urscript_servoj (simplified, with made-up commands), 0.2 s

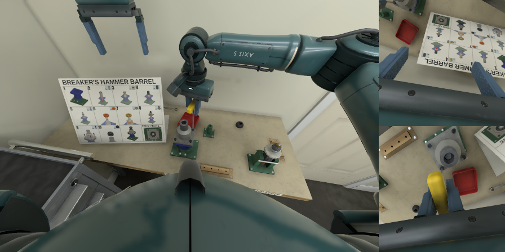R joints 97 16 -92 92 -83 90 -80, 446 -12 226, 1 0 -100, 42 91 0, 17. L joints 130 30 -113 77 -57 97 -138, 499 184 407, 0 0 -100, 0 100 0, 110. Torso joints 400. Base. Head 0 50. Camera 106 0 544, 64 0 -76, 0 -100 0
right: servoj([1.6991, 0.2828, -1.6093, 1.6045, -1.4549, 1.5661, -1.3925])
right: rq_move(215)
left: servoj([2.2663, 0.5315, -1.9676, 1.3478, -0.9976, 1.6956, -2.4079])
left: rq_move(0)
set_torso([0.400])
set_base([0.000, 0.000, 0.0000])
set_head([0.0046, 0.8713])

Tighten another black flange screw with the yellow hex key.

right: servoj([1.7076, 0.2772, -1.6229, 1.5964, -1.4452, 1.5580, -0.8995])
right: rq_move(254)
set_head([0.0035, 0.8691])
